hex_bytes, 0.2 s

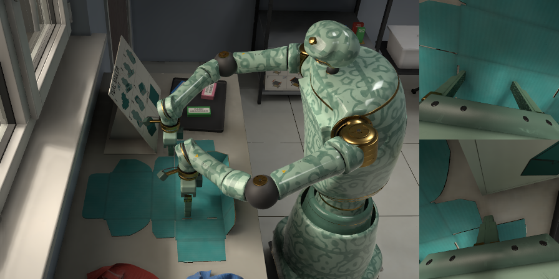R -99 1209 1406, 0 100 8, -4 -8 100, 0. L -30 1206 1158, -2 100 0, -5 0 100, 100. Base. Camera 1941, 2 63 78, 100 -4 0

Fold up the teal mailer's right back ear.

81A7CB7E1800800800FFF800800800800800800174801801803
